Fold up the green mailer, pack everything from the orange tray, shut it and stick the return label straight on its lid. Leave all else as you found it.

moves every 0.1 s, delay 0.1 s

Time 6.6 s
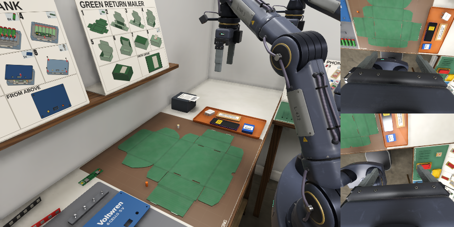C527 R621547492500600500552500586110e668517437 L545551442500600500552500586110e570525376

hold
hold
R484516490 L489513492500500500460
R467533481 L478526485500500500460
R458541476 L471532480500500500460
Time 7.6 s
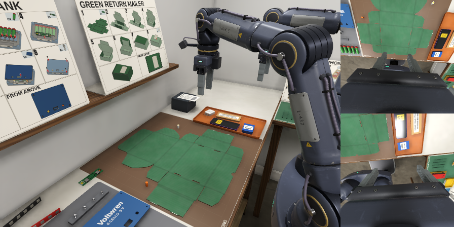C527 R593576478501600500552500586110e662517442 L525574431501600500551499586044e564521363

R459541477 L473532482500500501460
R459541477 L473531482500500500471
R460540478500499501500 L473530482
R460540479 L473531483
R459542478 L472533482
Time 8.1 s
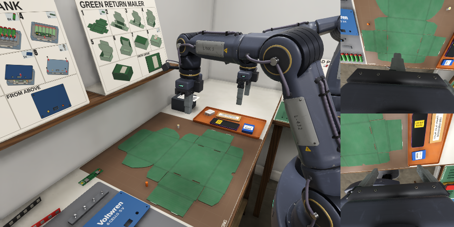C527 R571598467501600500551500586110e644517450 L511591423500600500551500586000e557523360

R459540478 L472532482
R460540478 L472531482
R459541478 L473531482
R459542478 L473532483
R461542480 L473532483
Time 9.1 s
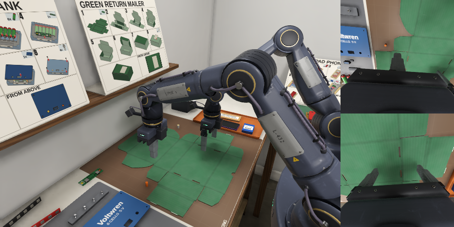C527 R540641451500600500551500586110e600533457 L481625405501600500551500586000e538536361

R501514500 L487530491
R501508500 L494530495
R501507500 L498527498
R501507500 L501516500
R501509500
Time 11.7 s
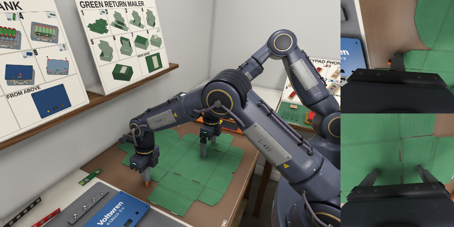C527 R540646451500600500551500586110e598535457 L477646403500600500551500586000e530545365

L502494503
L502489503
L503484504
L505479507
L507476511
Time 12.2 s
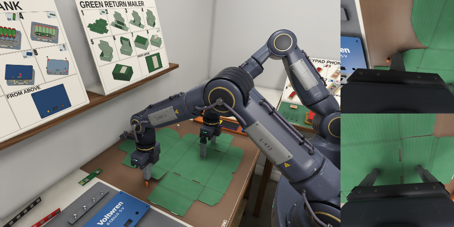C527 R540646451500600500551500586110e598534457 L477643404500600499551501586000e532544365

L510477516
L512478520
L515482526
L518488530
L520496533
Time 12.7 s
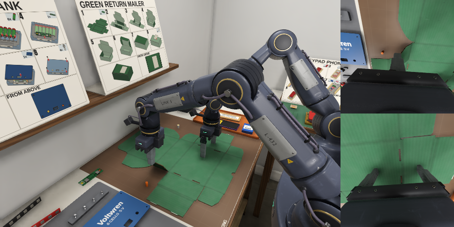C527 R540646451500600500551500586110e598535457 L483630413500600499551500586000e537540368

L519502532
L518512531
L516522527
L512529519
L507530511
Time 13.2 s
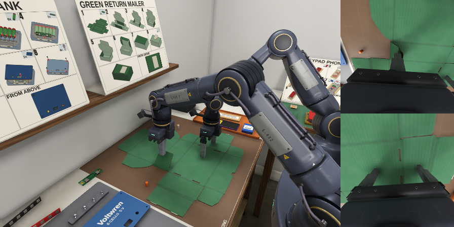C527 R540646451500600500551500586110e598535457 L491635428500600500551500586000e539543376

L503523505
L501511501
L499491498
L497476495
L493464488
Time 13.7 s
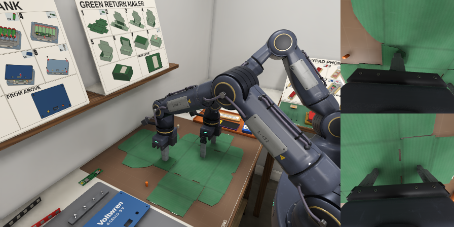C527 R540646451500600500551500586110e598534457 L493643430500600500551500586000e539547379

L493461480
L507472470e513472477
L525485464
L534493459
L533497457
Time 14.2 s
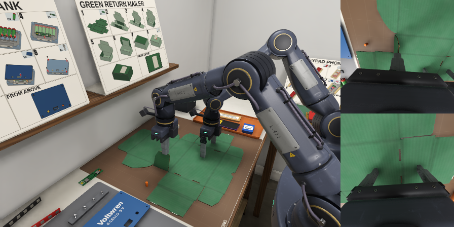C527 R540646451500600500551500586110e598534457 L497628416500600500551500586000e546531365

L530502456
L528506454
L525508454
L524509453
L524510455
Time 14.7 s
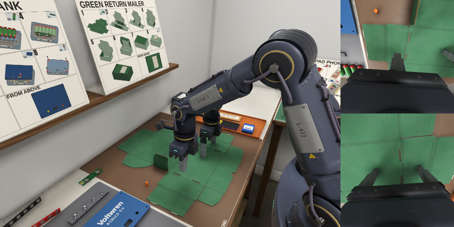C527 R540646451500600500551500586110e598534457 L510630395500600500551500586000e553522351

L525513459
L524518469
L522520480
L514514490
hold
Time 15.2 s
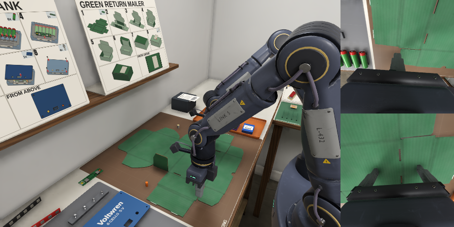C527 R540646451500600500551500586110e598534457 L523639376500600500551500586000e557519341

L501500500
hold
hold
L500500500
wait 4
L500501500
hold
hold
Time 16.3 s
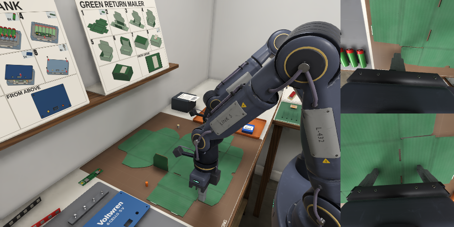C527 R540646451500600500551500586110e598534457 L523639376500600500551500586000e556519341

hold
L500509500
L500517499
L500517499
L499511499
L500506500
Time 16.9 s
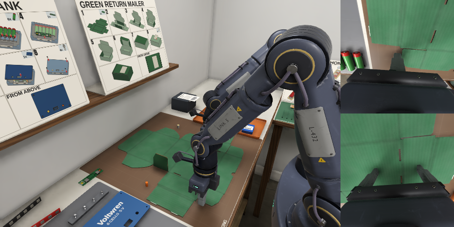C527 R540646451500600500551500586110e598534457 L523645375500600500551500586000e553521345

L501504500
L502502503
L503501505
L503498505
L502495503
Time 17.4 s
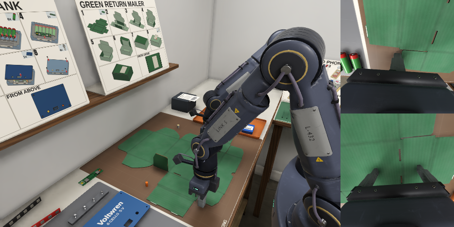C527 R540646451500600500551500586110e598534457 L524646376500600500551500586000e552521347

L502489503
L503485504
L504480507
L506478510
L509477515
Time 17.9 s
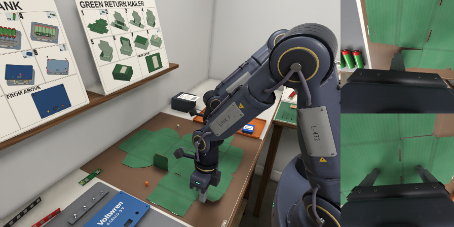C527 R540646451500600500551500586110e598534457 L524639378500600499551501586000e557518342

L512478520
L515482526
L517489530
L518496532
L519502532
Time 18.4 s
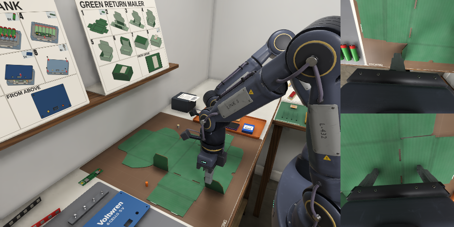C527 R540646451500600500551500586110e598534457 L530631387500600499551501586000e562517343

L518513531
L516522527
L511528519
L507530511
L503523505
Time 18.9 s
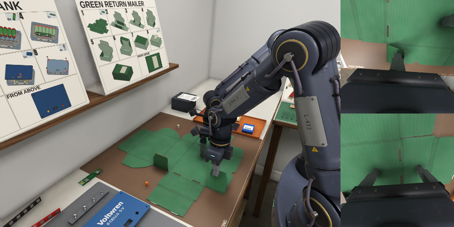C527 R540646451500600500551500586110e598534457 L539638402500600500551500586000e562520357

R501508500 L501511501
R500503500 L499491498
R500495501500500500460 L497477495
R500483507500500500460 L493464488
R501473513500500501460 L490462483500500501540
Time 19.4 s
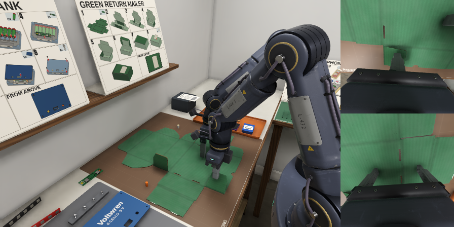C527 R540644452500600500551500586110e599534457 L538638402500600500551500586000e562519354

R498473521 L482472491500500500540
R494480526500500500460 L475486504500500500540
R490490532500500499460 L470495512500500500540
R488498532500500500460 L471498513500500500540
R488501532500500500460 L472503513500500500540
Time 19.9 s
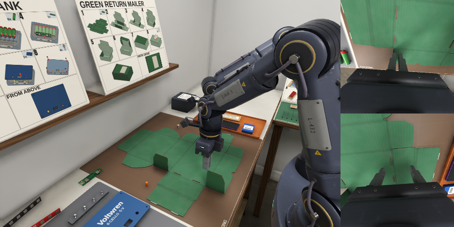C527 R537635465500600500551500586070e602534461 L527628402500600500551500586021e559519352

R487501533501500500460 L473509513500500500540
R487502532501500500460 L477516512500500501540
R487503531500500500460 L481520509500500501540
R491508524 L490522505500500500539
R494513516 L496521502
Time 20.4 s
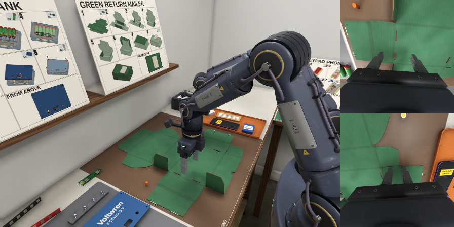C527 R530636482500600499551500586012e598542467 L514635408500600500551500586093e551526361

R497510508 L500513500
R499503502501500501500
hold
hold
hold
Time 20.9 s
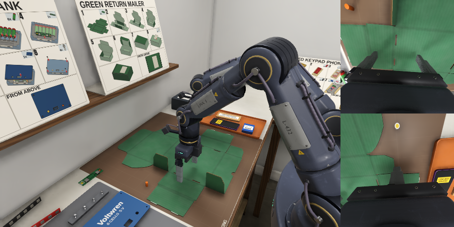C527 R529639485500600500551500586000e597543468 L514639408500600500551500586110e550528363

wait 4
R501499499 L501500499
hold
L501499499
L501499499
hold
R501501499 L501501499
R501509500 L501508500e500504507
R501516501 L502515500
R501516501 L502515500500499500500
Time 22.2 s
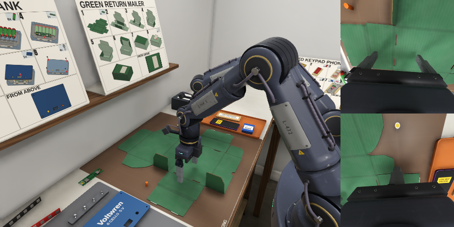C527 R529642485500600500551500586000e596545468 L514641408500600500551500586110e550529365

R501511501 L500510499
R501506500 L500506499
R501504499 L501505499
R499502496 L501506500
R498500495 L501509500
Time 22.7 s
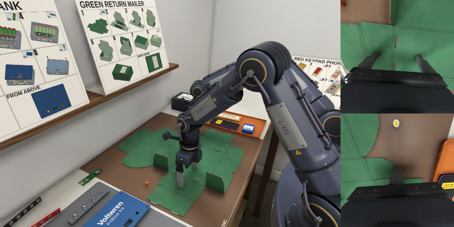C527 R529646485500600500551500586000e595546469 L514646408500600500550500586110e549530366

R497497495
R497494495
R497488495
R496483493
R495479491 L501509500
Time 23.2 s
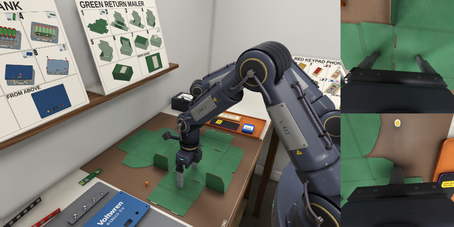C527 R529644484500600501551499586000e595545468 L514646408500600500550500586110e548530366

R493477487
R490476482
R487477477
R484482472e495497491
R483488469
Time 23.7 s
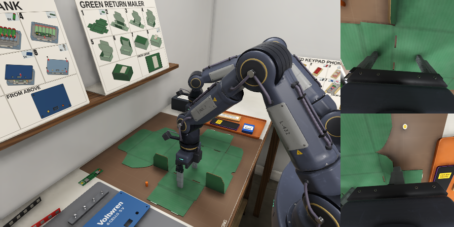C527 R525632478500600501551499586000e595541463 L514646408500600500550500586110e548530367

R482497467
R482502467
R483512468
R485521472
R489528481
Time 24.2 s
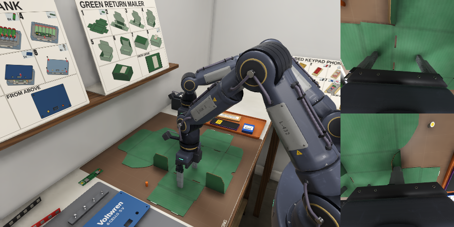C527 R516634462500600500551500586000e586545457 L514646408500600500550500586110e548530367

R493530488
R497522495
R500511498
R502491502
R504476505
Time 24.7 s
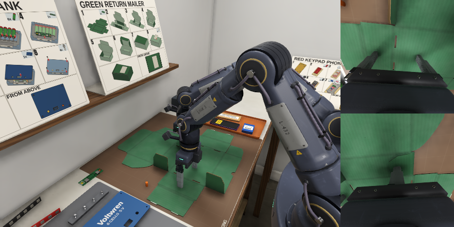C527 R513644457500600500551500586000e582549456 L514646408500600500550500586110e548530367

R507464512
R513462516
R528472511
R542484500
R550493496
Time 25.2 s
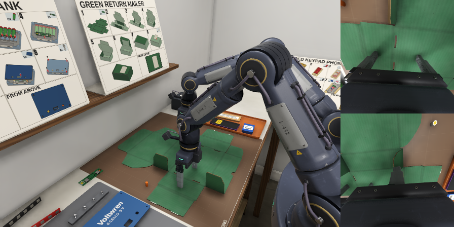C527 R519629462499600500551500586000e591540457 L514646408500600500550500586110e548530367

R550498497
R551503500
R549506502e534485506
R549508504
R548509504
